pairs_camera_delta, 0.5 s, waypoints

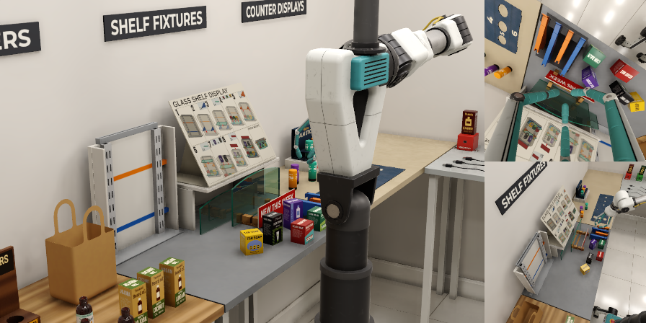R 211 -14 2362, -31 85 43, -56 20 -81, 28, tips 0 -21 200, 18 10 200, -18 10 200. Base. Camera 837, -1 -96 -27

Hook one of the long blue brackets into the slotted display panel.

position x=+21 y=-3 z=+5 rotation rx=-0.1 ry=-0.3 rz=-2.7 grip=-1 thumb thumb_x=+0 thumb_y=+1 thumb_z=+0 index index_x=+1 index_y=+1 index_z=+0 middle middle_x=-1 middle_y=+1 middle_z=+0 | base forward=+0 left=-1 turn_left=+0.0
